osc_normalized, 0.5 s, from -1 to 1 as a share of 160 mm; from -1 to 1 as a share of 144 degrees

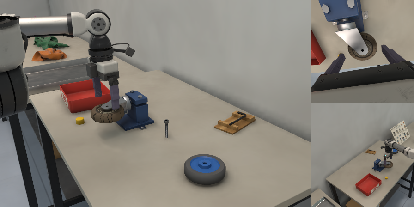R 587 231 116, 1 -1 -100, -11 -99 1, 110. Base. Camera 139 -566 473, 57 72 -39, 77 -63 -4

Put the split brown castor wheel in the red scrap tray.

[-0.005, 0.004, -0.018, -0.001, 0.000, -0.013, -1.00, 0.000, 0.000, 0.000]
